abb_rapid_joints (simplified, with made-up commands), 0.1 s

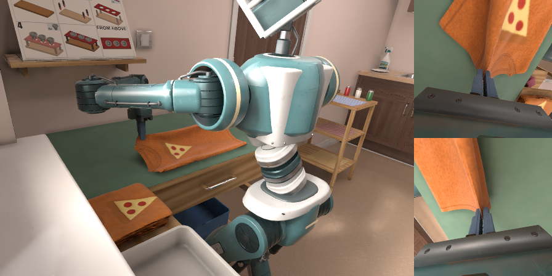R joints 82 40 -88 89 89 -92 -45, 483 -204 87, -13 -1 -99, 99 5 -13, 4. L joints 82 48 -89 98 89 -91 -38, 453 233 87, -12 1 -99, -99 -5 12, 5. Torso joints 354. Base. Camera -465 638 516, 72 -57 -39, -60 -80 7
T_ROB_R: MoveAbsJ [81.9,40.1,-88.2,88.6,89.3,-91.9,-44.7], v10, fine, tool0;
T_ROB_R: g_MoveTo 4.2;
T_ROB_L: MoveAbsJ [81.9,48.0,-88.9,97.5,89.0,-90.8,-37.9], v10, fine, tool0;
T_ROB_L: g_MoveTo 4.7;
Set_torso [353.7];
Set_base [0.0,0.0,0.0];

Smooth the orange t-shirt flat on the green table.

T_ROB_R: MoveAbsJ [83.1,41.1,-87.1,90.2,91.5,-94.6,-43.9], v150, fine, tool0;
T_ROB_R: g_MoveTo 0.0;
T_ROB_L: MoveAbsJ [83.1,48.8,-87.7,98.9,91.8,-93.6,-36.9], v150, fine, tool0;
T_ROB_L: g_MoveTo 5.8;
Set_base [-0.1,0.0,0.0];
